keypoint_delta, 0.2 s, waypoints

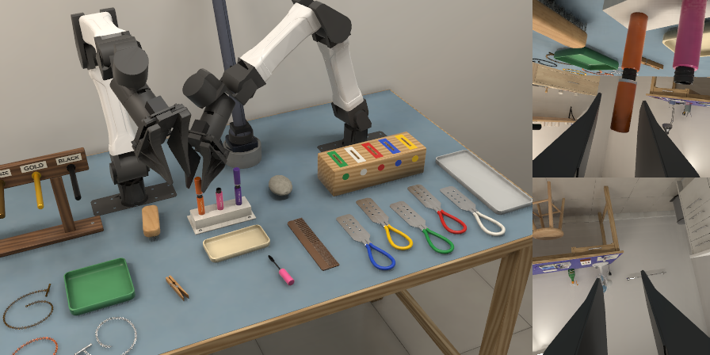R -182 603 912, 56 57 -60, 74 -1 68, 36. L -178 748 1087, -38 56 -74, 89 0 -45, 36. Camera 854, -2 56 83, 100 4 0

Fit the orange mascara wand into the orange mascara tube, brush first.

R500500500 L500500500499499499499499499
